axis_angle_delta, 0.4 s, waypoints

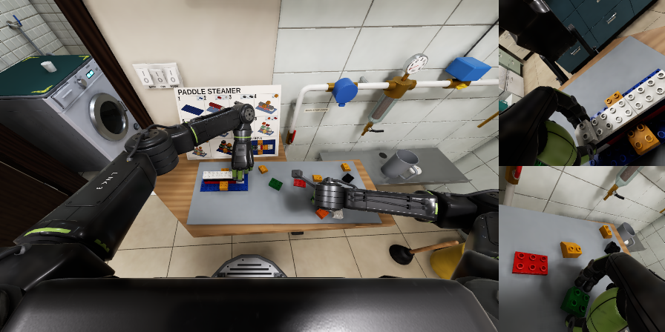R 370 -261 30, 1 1 -100, 73 -68 1, 40, tips 15 20 124, 24 74 125, 6 75 125, -10 40 66, -21 39 60. L 453 39 68, 0 0 -100, 100 -2 0, 25, tips 15 -27 124, 23 -68 125, 7 -67 125, -10 -43 56, -22 -42 51. Base. Head 0 54. Camera 95 -2 608, 59 0 -81, 0 -100 0

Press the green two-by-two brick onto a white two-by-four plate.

right position: 0.1 0.0 0.0; gripper: 1.3; thumb: 0.1 1.9 -0.4; index: -0.1 -1.1 -0.1; middle: 0.0 -1.0 -0.2; ring: 0.0 0.0 -0.2; little: 0.0 0.0 -0.1
left position: 0.0 0.0 0.5; rotation: 0.15 -0.94 -0.31 0.1; gripper: 3.6; thumb: 0.0 0.7 0.0; index: 0.0 -0.7 0.1; middle: 0.0 -0.6 0.0; ring: 0.0 0.0 0.1; little: 0.0 0.0 0.0
